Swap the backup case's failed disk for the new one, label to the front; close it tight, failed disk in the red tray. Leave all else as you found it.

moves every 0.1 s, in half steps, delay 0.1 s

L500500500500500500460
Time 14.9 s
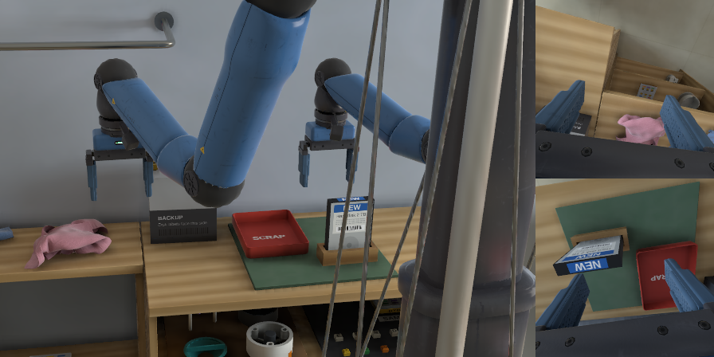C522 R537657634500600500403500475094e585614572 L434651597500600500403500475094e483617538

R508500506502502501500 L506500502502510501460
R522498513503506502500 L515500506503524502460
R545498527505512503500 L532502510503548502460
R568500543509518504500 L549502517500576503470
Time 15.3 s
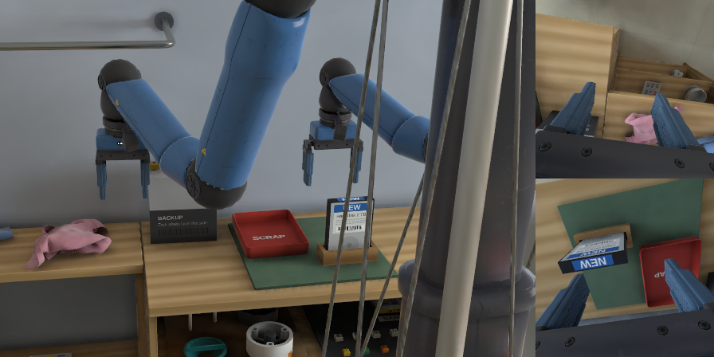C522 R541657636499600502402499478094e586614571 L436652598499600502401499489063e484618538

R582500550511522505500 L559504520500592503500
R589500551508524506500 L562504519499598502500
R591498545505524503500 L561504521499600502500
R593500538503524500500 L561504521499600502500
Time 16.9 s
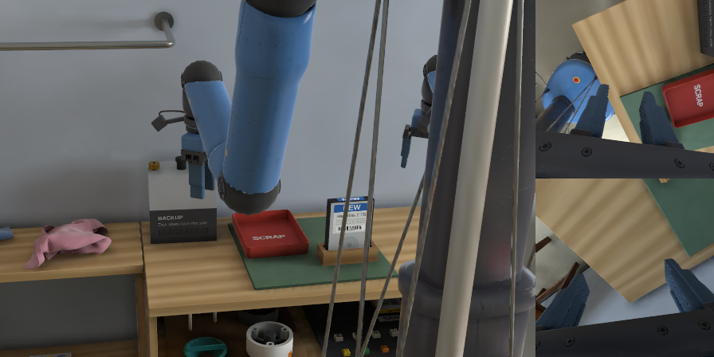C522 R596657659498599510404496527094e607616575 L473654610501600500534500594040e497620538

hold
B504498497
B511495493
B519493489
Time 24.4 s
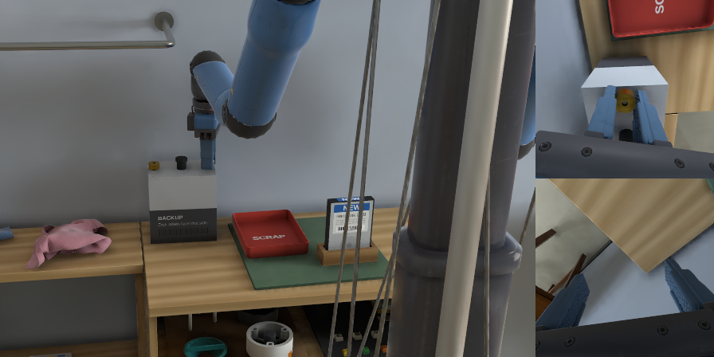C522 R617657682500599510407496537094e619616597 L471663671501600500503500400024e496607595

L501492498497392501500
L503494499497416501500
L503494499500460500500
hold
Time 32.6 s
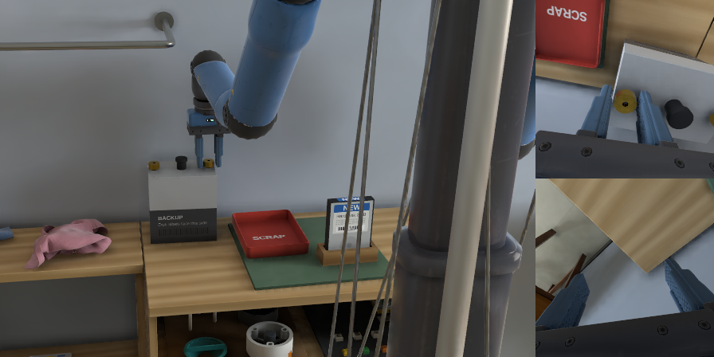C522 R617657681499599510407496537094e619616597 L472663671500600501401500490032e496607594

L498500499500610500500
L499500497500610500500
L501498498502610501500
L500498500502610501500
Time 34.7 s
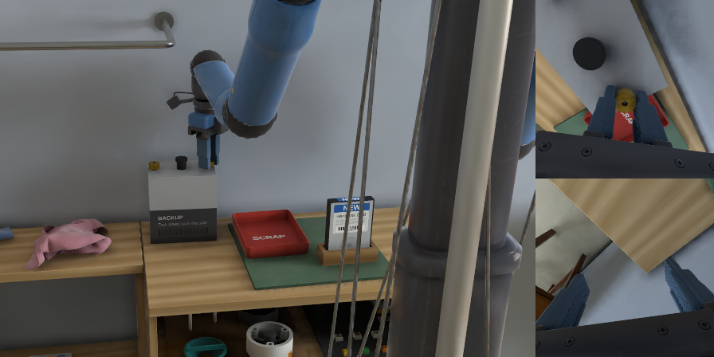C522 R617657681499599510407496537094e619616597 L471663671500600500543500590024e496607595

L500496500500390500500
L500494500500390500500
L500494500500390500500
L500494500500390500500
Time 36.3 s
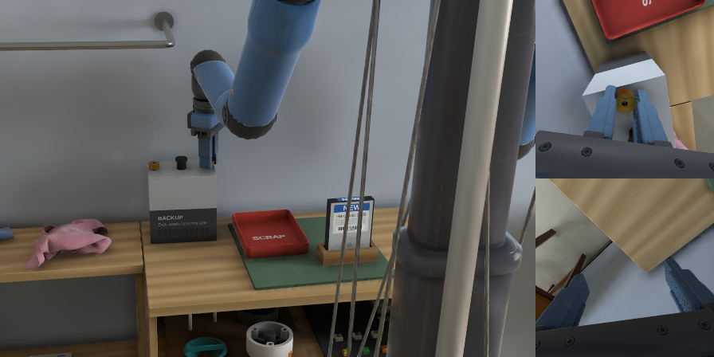C522 R617657682500599510407496537094e619616597 L471662671500600500481500402024e496607594

L503492499500390500500
L503492499500390500500
L503492499501396498500
L502492501501436498500
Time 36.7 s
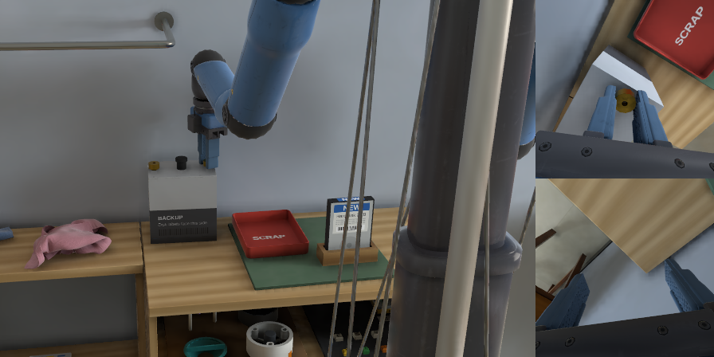C522 R617657682500599510407496536094e619616597 L471662671500600500560500420024e496607594

L500492500500478500500
hold
hold
L502496501500502500510
L502498501500502500508
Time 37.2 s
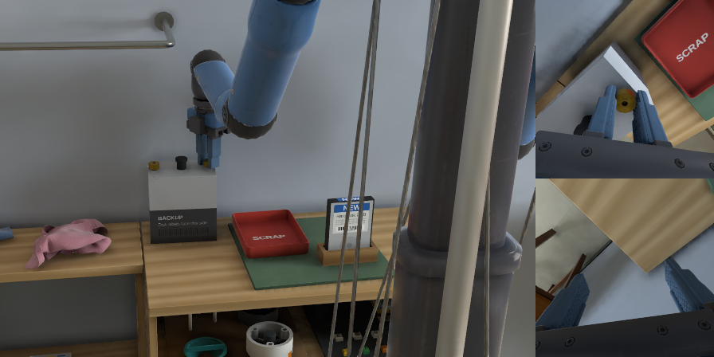C522 R617657681500599510407496537094e619616597 L471662671500600500574500433024e496607594

L502498501500506500500
L502498501500516500500
L501502498500554500500
L500504496500592500500
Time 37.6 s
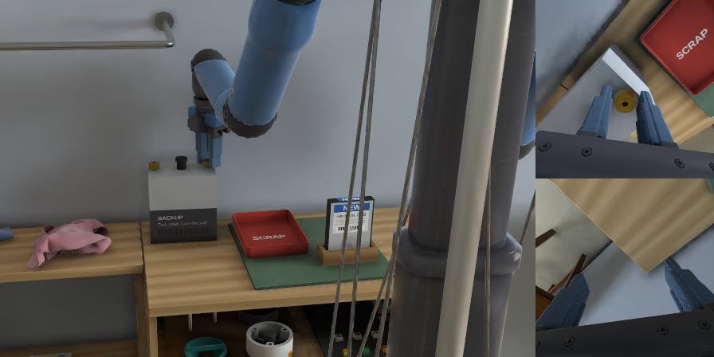C522 R617657681499599510407496537094e619616597 L471662671500600501566500425032e496606595

L499502497500606500500
L499500497500610500500
L501498498500610500500
L501500498500610500500
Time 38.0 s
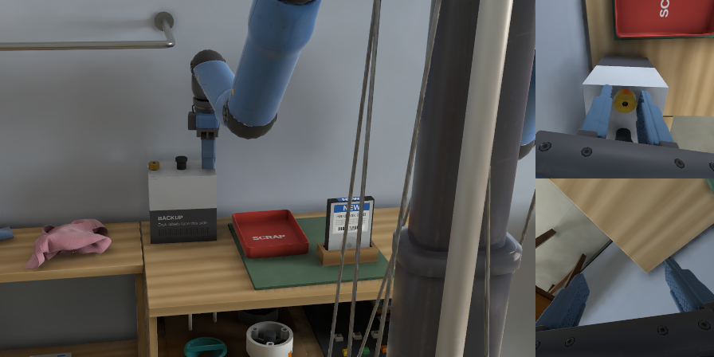C522 R617657681499599510407496537094e619616597 L471662671500600501491501400032e496607594

L500500500500612500500
L500500500500610500500
L500498500500610500500
L500500500500610500500
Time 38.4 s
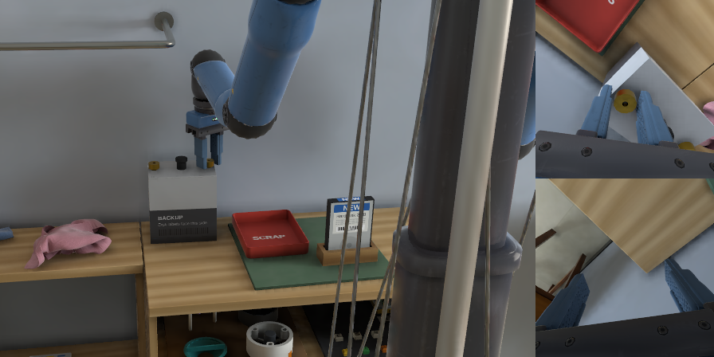C522 R617657681499599510407496537094e619616597 L471662671501600501419501441032e496607594

L500500500500610500500
L501498498502610501500
L501498498502610501500
L500500500500612500500
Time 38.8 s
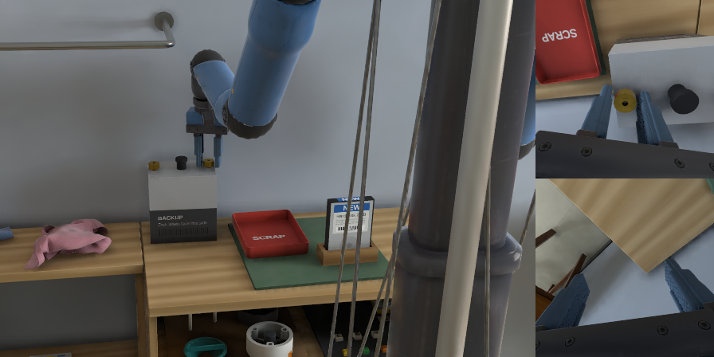C522 R617657681499599510407496537094e619616597 L471662671501600501402500521032e496607594

L500500500500612500500
L500498500500610500500
L500498500502610501500
L500500500502610501500
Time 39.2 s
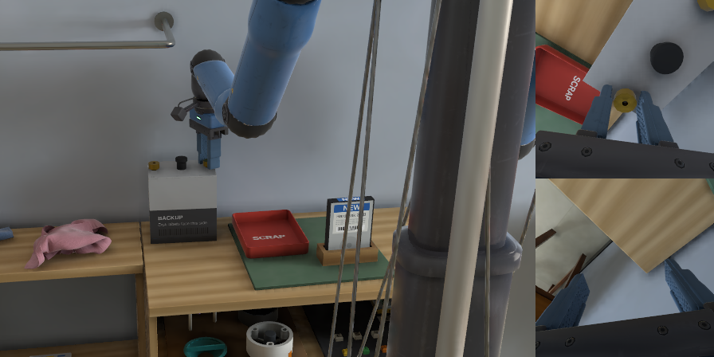C522 R617657681499599510407496537094e619616597 L471662671501600500452500588032e496607595

L499500497500610500500
L501498498500610500500
L500498500502610501500
L500500500502602501500
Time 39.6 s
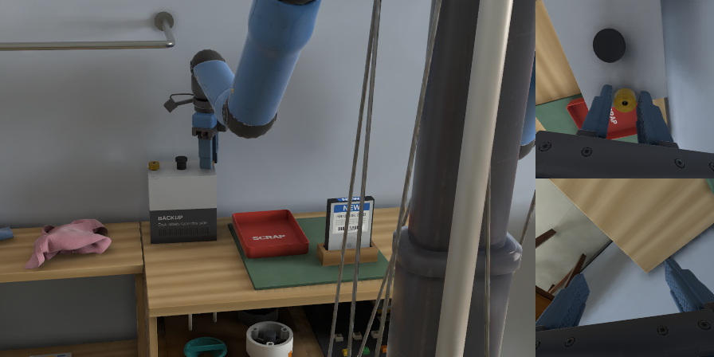C522 R617657681499599510407496537094e619616597 L472662671501600500534499594032e496607595

L500500500500564500500
L500500500500522500500
hold
hold
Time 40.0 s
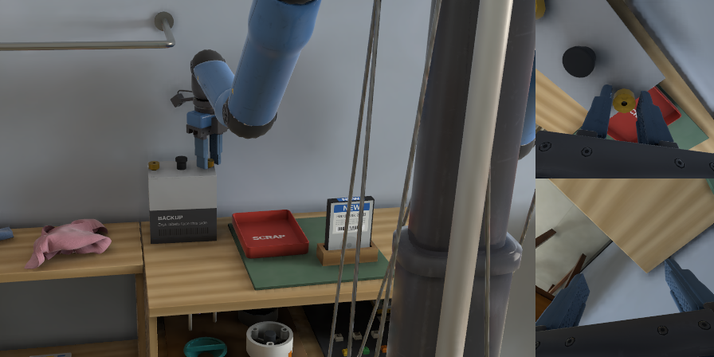C522 R617657681499599510407496537094e619616597 L471662671500600501567499574032e496607595

L501500498500498500485
hold
L500500500500496500500
L500500500500484500500
L500500500500446500500
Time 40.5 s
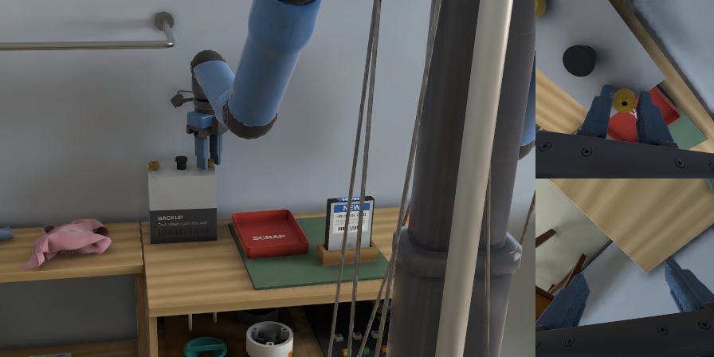C522 R617657681499599510407496537094e619616597 L471662671500600501566499575032e496607594

L500498500500410500500
L501496498500394500500
L499496497498390499500
L500496500498390499500
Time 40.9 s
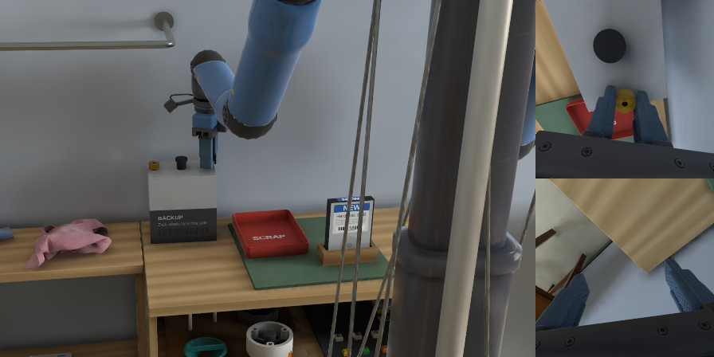C522 R617657681500599510407496536094e619616597 L471662671500600501513499599025e496607594

L500494500500390500500
L500494500500390500491
L501494498500388500500
L501494498500388500500
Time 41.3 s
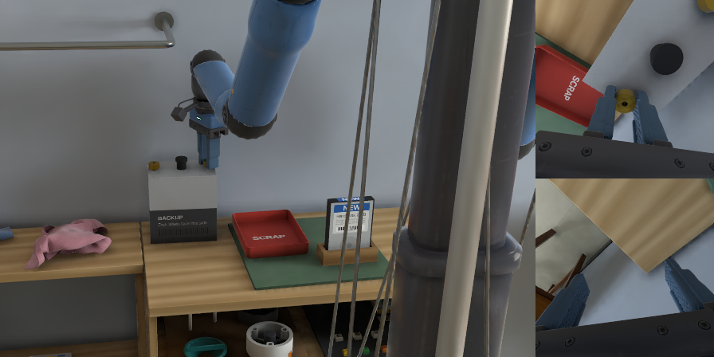C522 R617657681500599510407496537094e619616597 L471662671500600500434500575024e496607594

L501494498498390499500
L501494498498390499500
L501494498500390500500
L501494498500390500500
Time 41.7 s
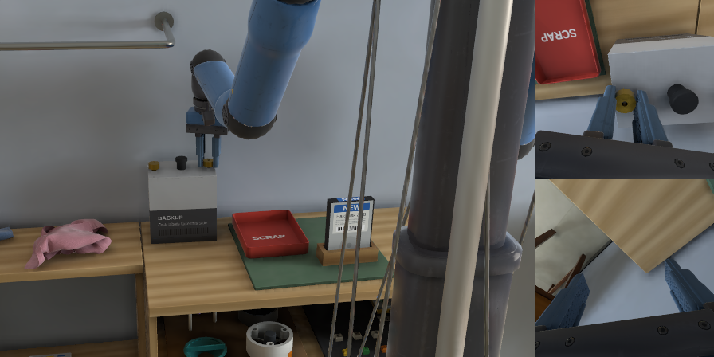C522 R617657682500599510407496537094e619616597 L471662671500600500400500500024e496607594

L501494498498388499500
L501494498500388500500
L501494498500390500500
L501494498501390498500
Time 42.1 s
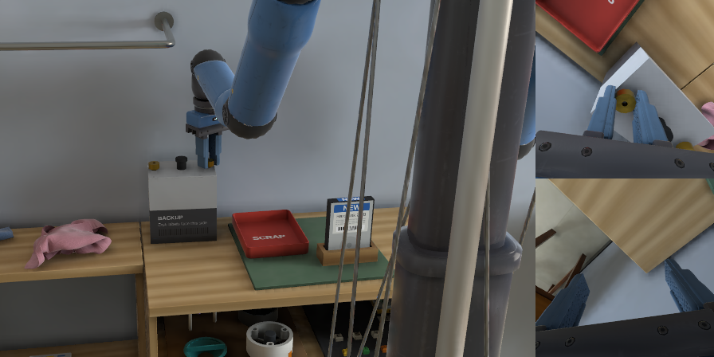C522 R617657682500599510407496537094e619616597 L471662671500600500434500425024e496607594

L501494498500390500500
L501494498500390500500
L501494498500390500500
L501494498500390500500
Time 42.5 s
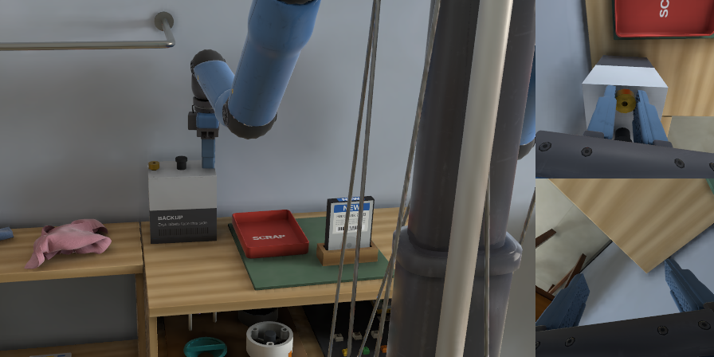C522 R617657682500599510407496537094e619616597 L471662671500600500513500401024e496607594

L501494498500396500500
L501494498500436500500
hold
hold
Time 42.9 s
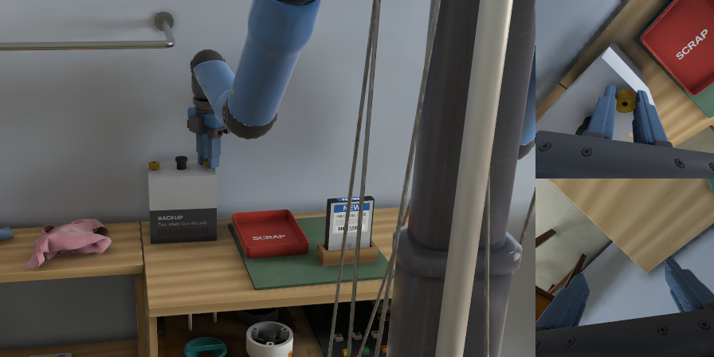C522 R617657682500599510407496537094e619616597 L471662671500600500573500432024e496607594

L501494498500500500500
L501494498500500500510
L501496498500500500508
L501498498
L501500498500504500500
L501500498500516500500
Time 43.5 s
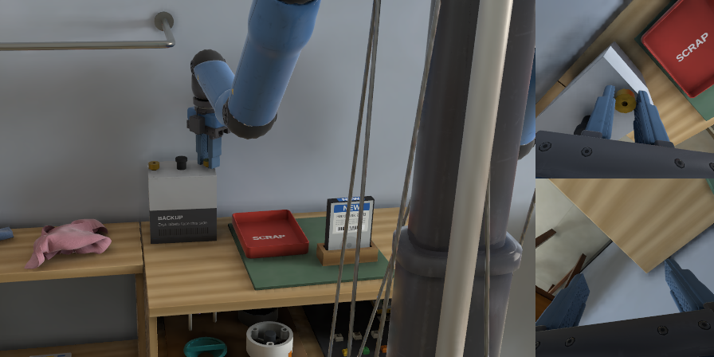C522 R617657681499599510407496537094e619616597 L471662671500600500574500433032e496607594

L500500500500554500500
L500500500500590500500
L500500500500606500500
L501500498500608500500
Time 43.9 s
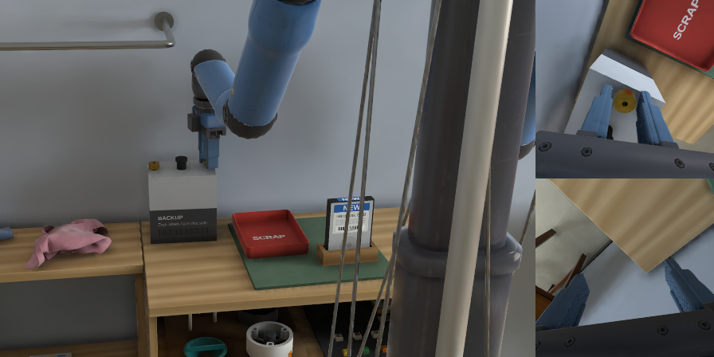C522 R617657681499599510407496537094e619616597 L471662671500600501533500406032e496607594

L501500498500610500500
L501500498500610500500
L500500500500610500500
L500500500500608500500
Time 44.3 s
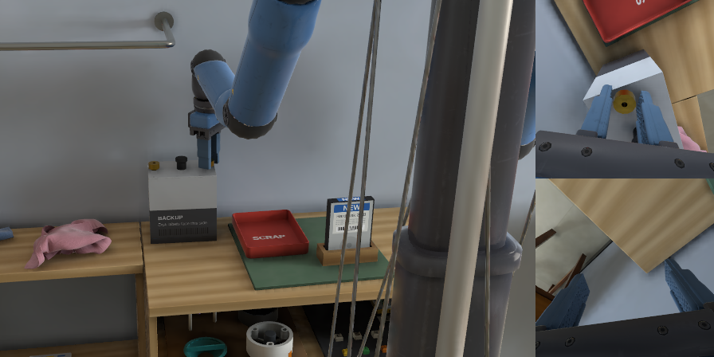C522 R617657681499599510407496537094e619616597 L472662671500600501452501412032e496607594

L500498500500608500500
L500498500500610500500
L500500500500610500500
L500500500500610500500
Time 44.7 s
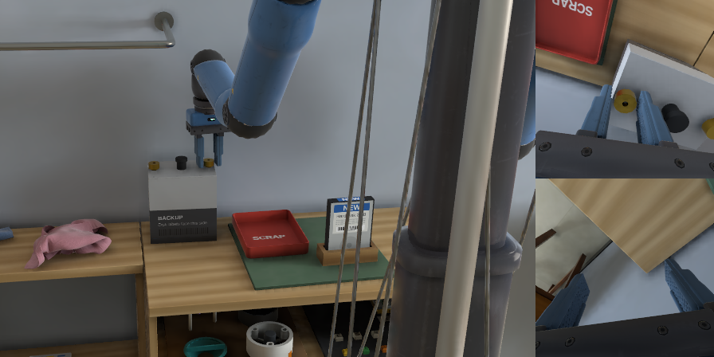C522 R617657681499599510407496537094e619616597 L471662671500600500403501478032e496607595

L500498500502608501500
L500498500502608501500
L501500498500610500500
L501500498500610500500
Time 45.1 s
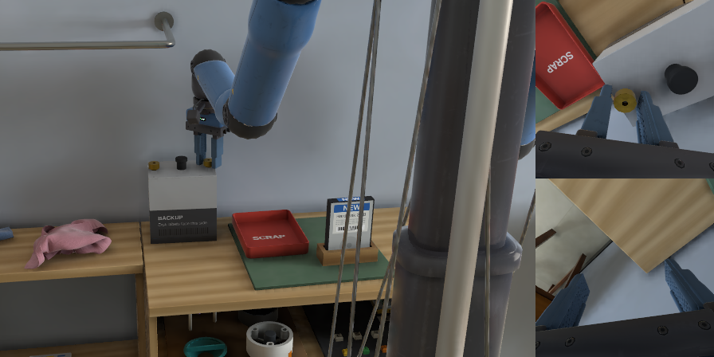C522 R617657681499599510407496537094e619616597 L471662671500600501418500557032e496607594

L498500499500608500500
L498500499500608500500
L500498500502610501500
L500498500502610501500
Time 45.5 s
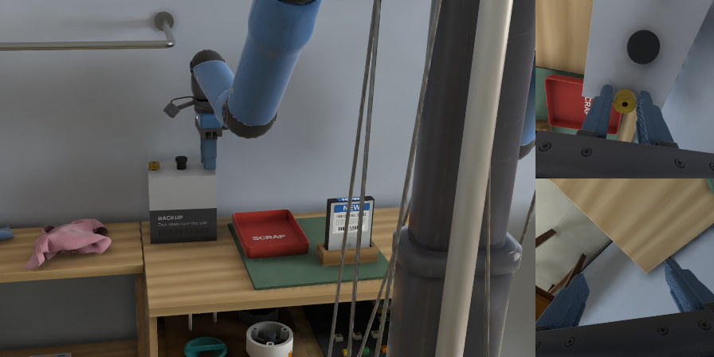C522 R617657681499599510407496537094e619616597 L471662671501600500488500599032e496607595

L501500498500610500500
L501500498500602500500
L500498500500562500500
L500498500500520500500
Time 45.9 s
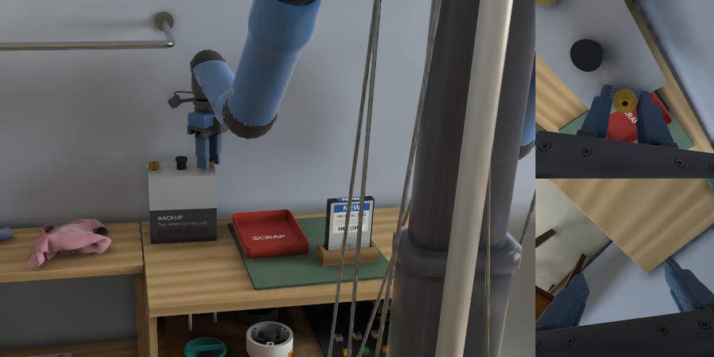C522 R617657681499599510407496537094e619616597 L471662671501600500561499580032e496607595

hold
L500500500
L500500500500500500485
hold
L500500500500498500500
L500500500500494500500
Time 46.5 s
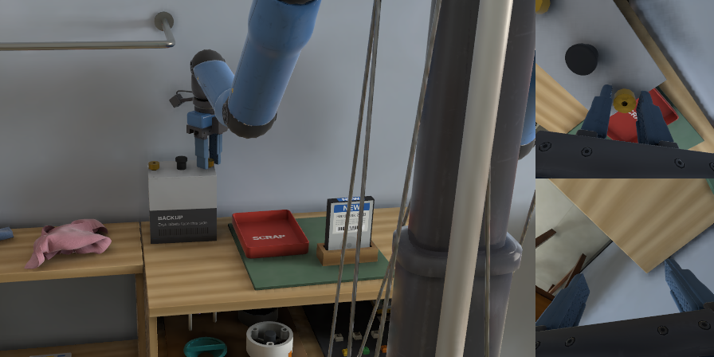C522 R617657681499599510407496537094e619616597 L471662671501600500563500577027e496607595

L500500500500484500500
L500500500500448500500
L500500500500410500491
L500498500500394500500
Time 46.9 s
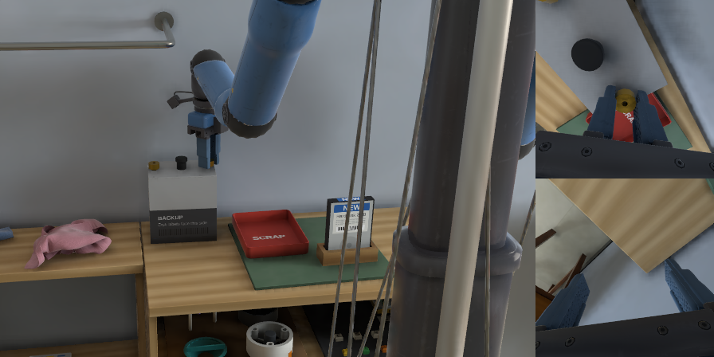C522 R617657681499599510407496537094e619616597 L471662671501600500547500588024e496607595

L500498500500392500500
L500496500500390500500
L500494500500390500500
L500494500500390500500
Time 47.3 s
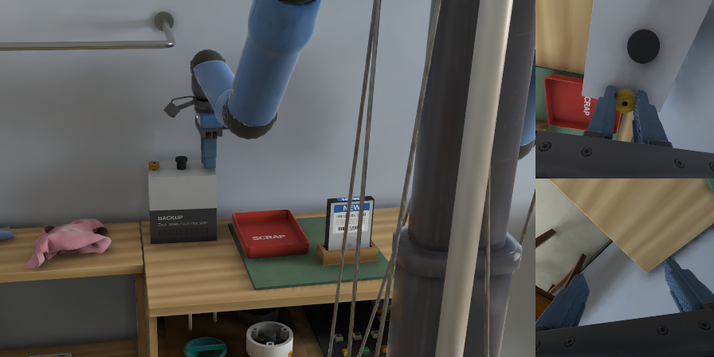C522 R617657681499599510407496537094e619616597 L471662671500600501467500594024e496607594

L500494500498392499500
L501494498498390499500
L501494498500390500500
L501494498500390500500
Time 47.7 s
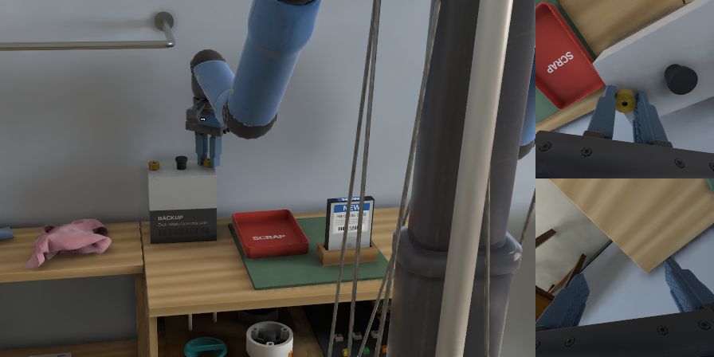C522 R617657681500599510407496537094e619616597 L471662671500600501408500538024e496607594

L501494498498390499500
L501494498498392499500
L501494498500392500500
L501494498500390500500
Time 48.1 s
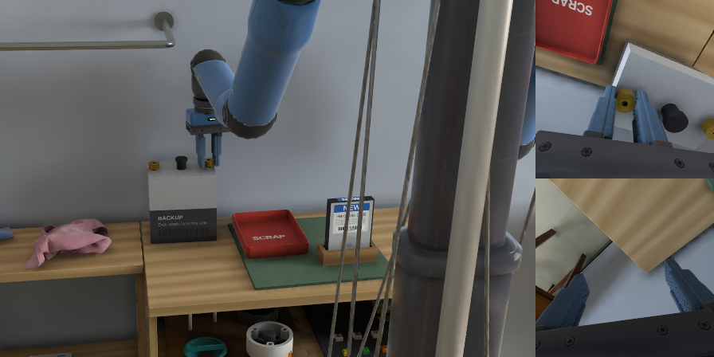C522 R617657682500599510407496537094e619616597 L471662671500600500410500457024e496607595

L501494498500390500500
L501494498500392500500
L501494498500392500500
L503494499501390498500
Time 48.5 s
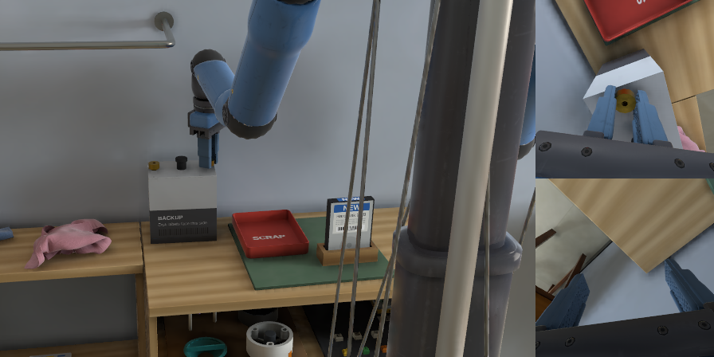C522 R617657682500599510407496537094e619616597 L471662671500600500472500404024e496607594

L503494499501390498500
L503494499500390500500
L503494499500398500500
L500494500501438498500
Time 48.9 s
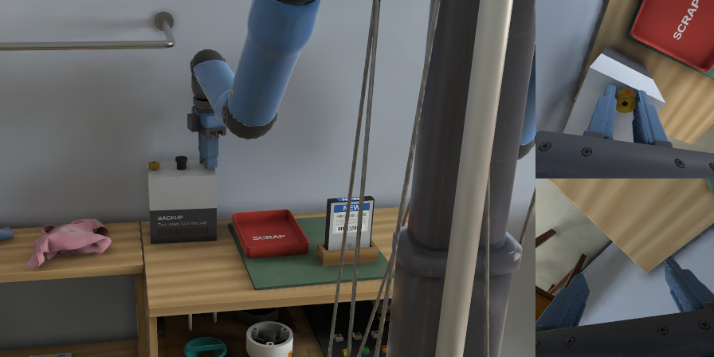C522 R617657681500599510407496536094e619616597 L471662671500600500553500415024e496607594

L500494500500478500500
L500494500500496500500
hold
L502494501500500500510
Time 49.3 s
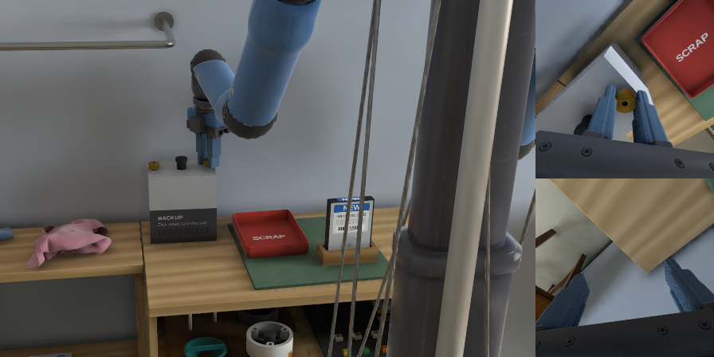C522 R617657681500599510407496537094e619616597 L471662671500600500574500433024e496607594

L502496501500502500508
L502498501
L502500501500506500500
L501502498500516500500
L499502497500550500500
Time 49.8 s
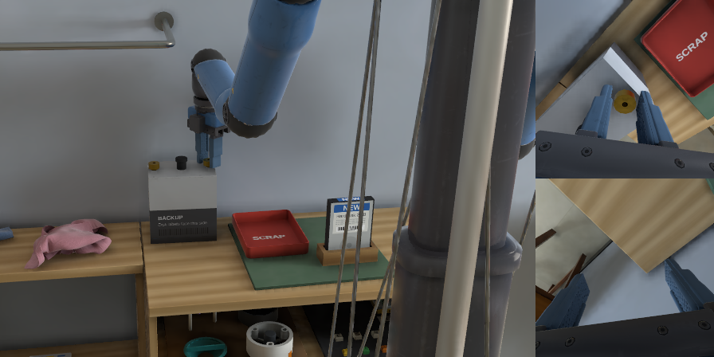C522 R617657681499599510407496537094e619616597 L472662671500600500572500430032e496606595

L499500497500586500500
L501500498500602500500
L501500498500604500500
L501500498500604500500
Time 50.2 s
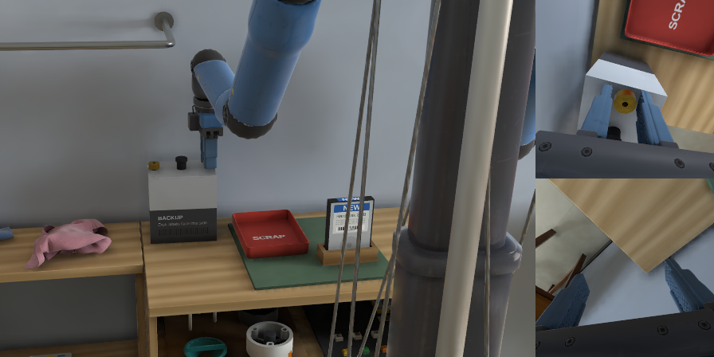C522 R617657681500599510407496537094e619616597 L471662671500600501515501401032e496607595

L500500500500604500500
L500500500500604500500
L500498500500604500500
L499498497500604500500
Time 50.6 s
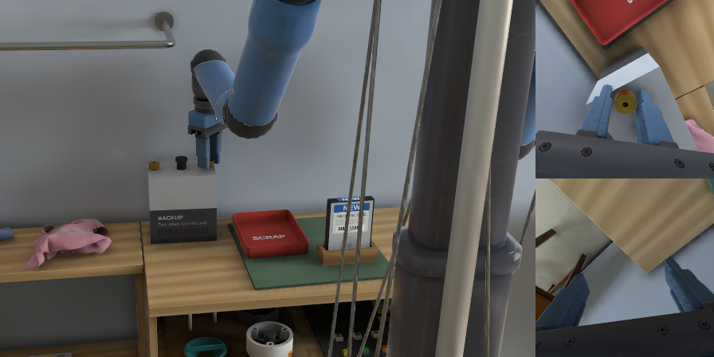C522 R617657681499599510407496537094e619616597 L471662671500600501440501420032e496607595

L500500500500604500500
L500500500500604500500
L500498500500606500500
L500498500502606501500
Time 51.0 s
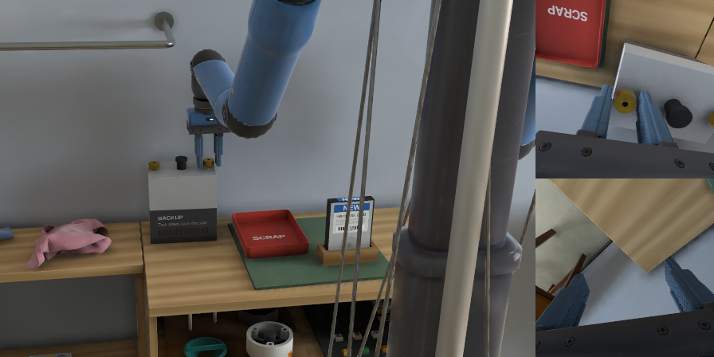C522 R617657681499599510407496537094e619616597 L471662671501600500401501488032e496607595

L500500500502604501500
L501500498500604500500
L501500498500604500500
L500500500500604500500
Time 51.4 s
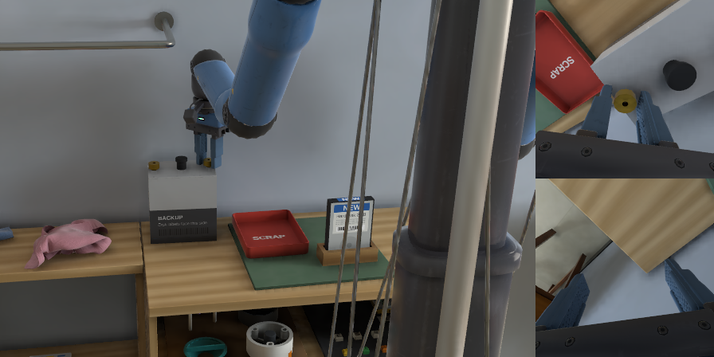C522 R617657681499599510407496537094e619616597 L472662671501600500423500563032e496607595

L500500500500598500500
L500498500502560501500
L500498500502520501500
hold
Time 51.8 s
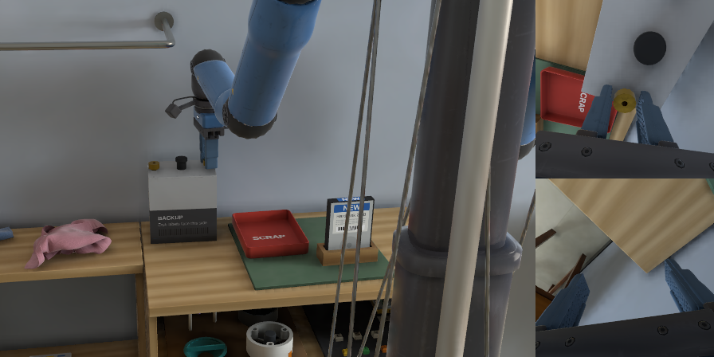C522 R617657681499599510407496537094e619616597 L471662671500600501469499595032e496607595

hold
L501500498500500500480
L498500499500498500500
L498500499500494500500
L500498500500484500500
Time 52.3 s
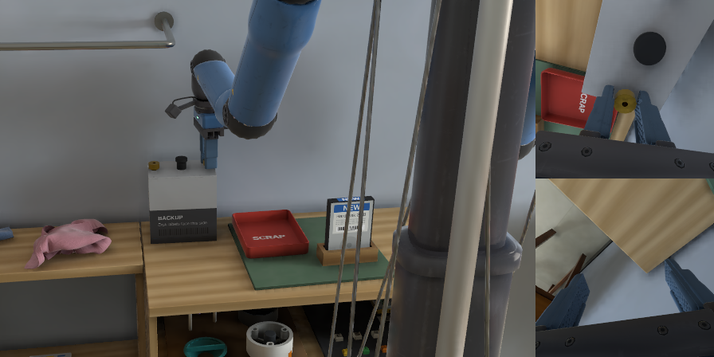C522 R617657681499599510407496537094e619616597 L471662671500600501468499595025e496607594

L501498498500450500500
L501498498498414499500
L501498498498398499500
L500496500500394500500
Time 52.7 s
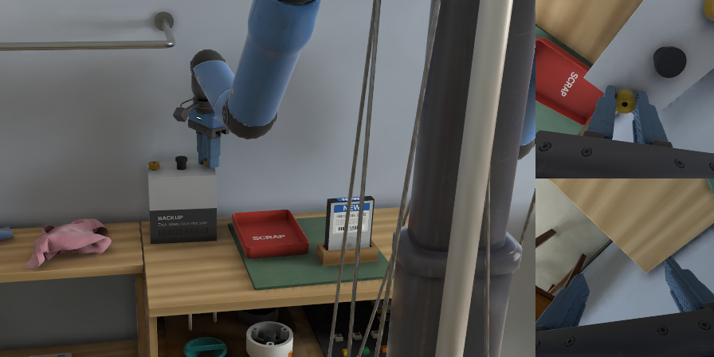C522 R617657681500599510407496537094e619616597 L471662671500600501429500570024e496607594

L500494500500394500500
L501494498500394500500
L501494498498394499500
L501494498498394499500
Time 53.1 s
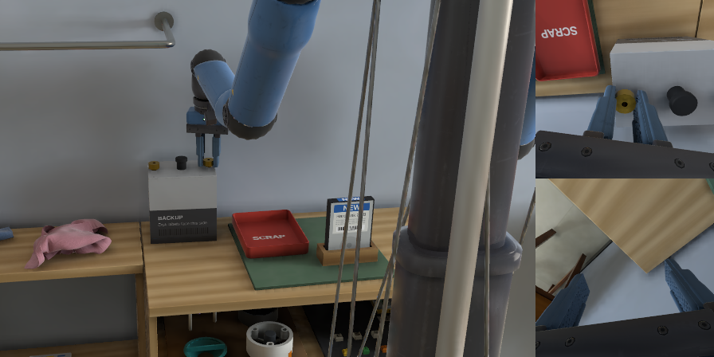C522 R617657682500599510407496537094e619616597 L471662671500600501400500496024e496607594

L501494498500394500500
L501494498500394500500
L501494498500394500500
L501494498500394500500
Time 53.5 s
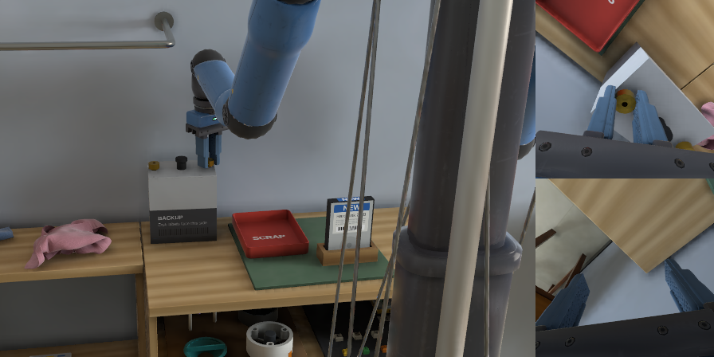C522 R617657682500599510407496537094e619616597 L471662671500600500434500425024e496607594

L501494498500394500500
L501498498500394500500
L500500500500396500500
L500500500500402500500
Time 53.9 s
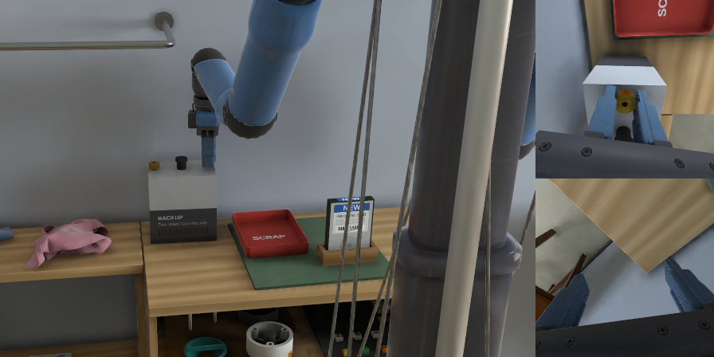C522 R617657681499599510407496537094e619616597 L471661671500600500510500400024e496607595

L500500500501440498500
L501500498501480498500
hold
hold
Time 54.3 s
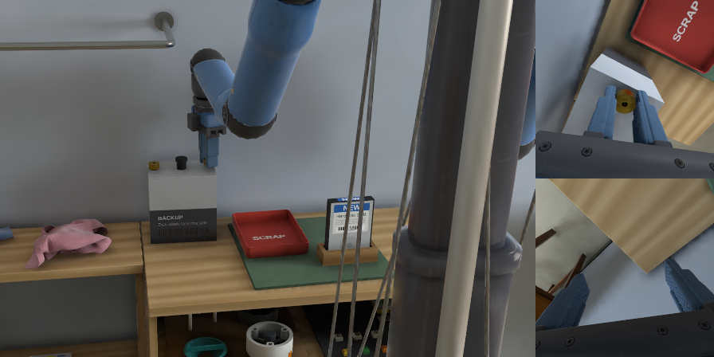C522 R617657681499599510407496537094e619616597 L471662671501600501545500411024e496607594

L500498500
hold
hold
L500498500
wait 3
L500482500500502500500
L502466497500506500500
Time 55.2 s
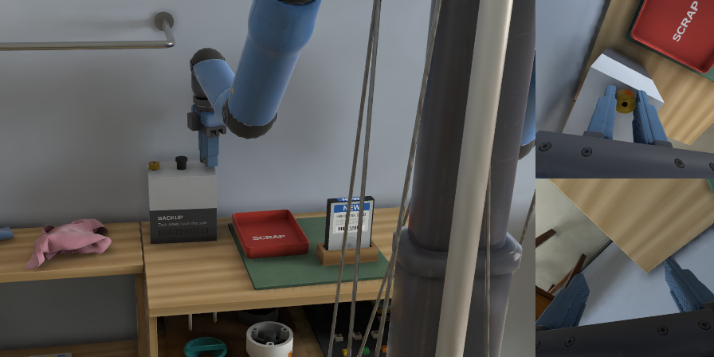C522 R617657681499599510407496537094e619616597 L471661671501600501545500411024e496607595

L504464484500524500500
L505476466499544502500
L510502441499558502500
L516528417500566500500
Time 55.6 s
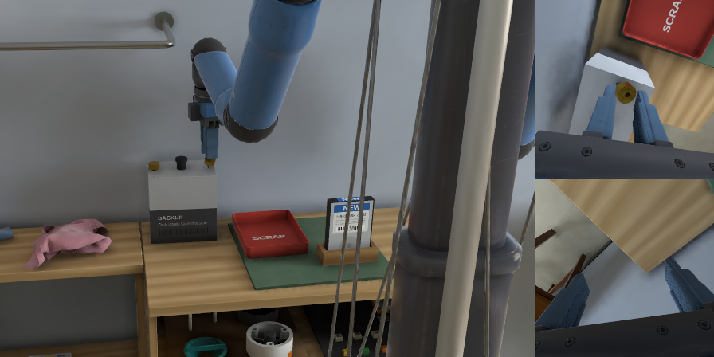C522 R617657681499599510407496537094e619616597 L472655667500600501528501404025e497609592

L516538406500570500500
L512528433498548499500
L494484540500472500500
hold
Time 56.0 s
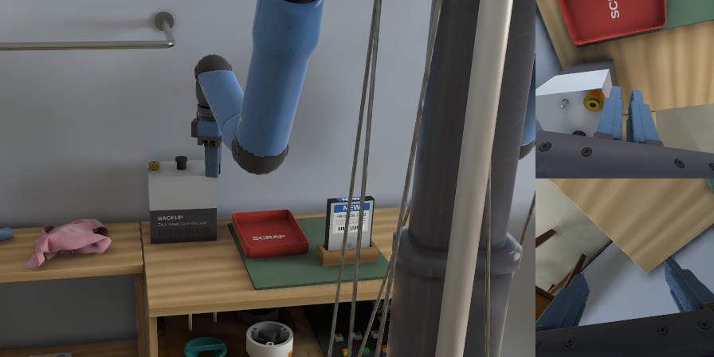C522 R617657681499599510407496536094e619616597 L476661650500600501482501402012e501618576

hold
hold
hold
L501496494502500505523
